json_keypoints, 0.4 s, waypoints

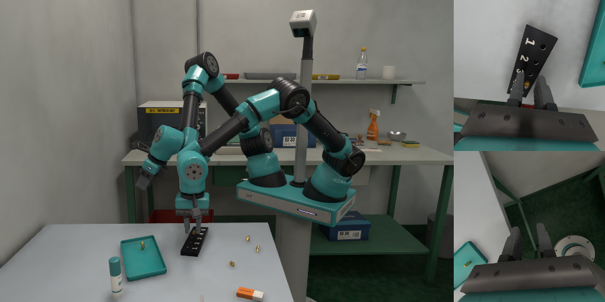R 657 -284 117, 24 -44 -87, -88 -47 0, 28. L 701 -12 51, 0 -1 -100, 61 -79 1, 22. Camera 1369 606 526, -78 -57 -25, -60 80 1
{"right": {"points": [628.8, -230.8, 221.1, 678.2, -272.6, 117.3, 635.8, -295.1, 117.2]}, "left": {"points": [701.1, -11.4, 170.9, 713.7, -28.8, 51.0, 688.4, 4.1, 50.8]}}

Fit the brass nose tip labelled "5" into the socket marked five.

{"right": {"points": [628.8, -231.7, 221.5, 678.2, -273.2, 117.5, 635.8, -295.8, 117.5]}, "left": {"points": [701.0, -11.5, 148.9, 712.4, -27.2, 29.0, 689.7, 2.6, 28.8]}}
